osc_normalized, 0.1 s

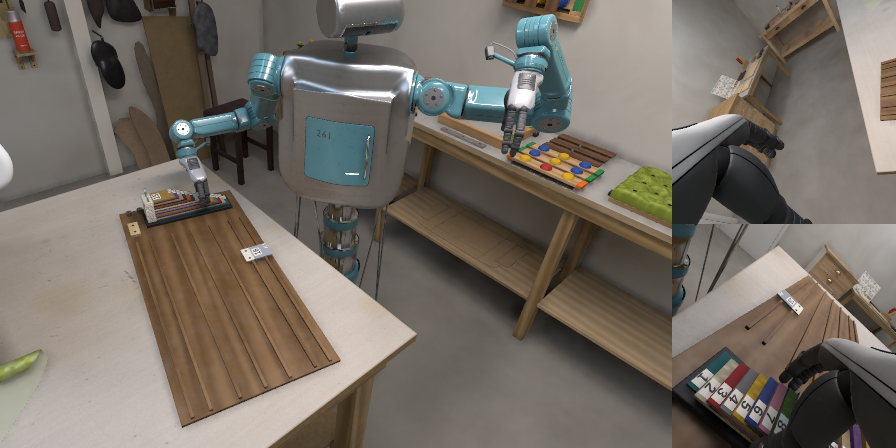R 115 -462 57, 0 0 -100, 74 68 0, 69, tips 15 5 125, 21 89 125, 4 89 126. L 315 411 510, 0 0 -100, -100 0 0, 96, tips 15 12 123, 21 -106 124, 4 -106 125. Base. Camera 1312 241 937, -79 -15 -59, -23 97 5

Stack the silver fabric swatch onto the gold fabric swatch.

[0.007, 0.012, 0.060, 0.000, 0.000, 0.000, -0.44, 0.000, 0.000, 0.000, 0.000, 0.000, 0.000, 0.000, 0.000, 0.000, 0.000, 0.000, 0.000, 0.000, 0.000, 0.000, -1.00, 0.000, 0.000, 0.000, 0.000, 0.000, 0.000, 0.000, 0.000, 0.000, 0.000, 0.000, 0.000]
